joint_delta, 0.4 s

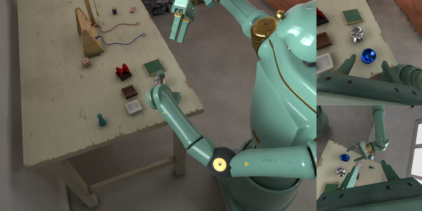R joints 82 83 -31 125 146 -94 115, 412 -275 340, 42 57 -71, 45 55 71, 68. L joints 78 -12 -65 62 111 -91 160, 460 -218 91, -25 -58 -78, -93 38 1, 76. Torso joints 255. Camera 575 435 926, -6 -59 -80, -98 18 -6

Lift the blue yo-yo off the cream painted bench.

R514503509488524484505500 L512492474510470500534499
